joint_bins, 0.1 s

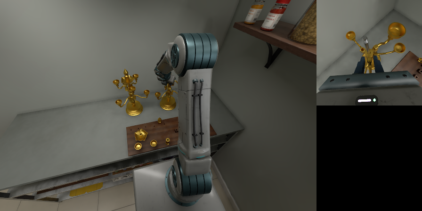R joints 8 27 7 105 -53 29 -99, 650 -109 256, 44 -37 -82, -65 -76 -1, 25. Torso joints 603. Base. Camera 0 131 783, 65 -16 -75, -24 -97 0

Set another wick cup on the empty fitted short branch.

128 123 130 131 130 131 127 58 128 128 128 128
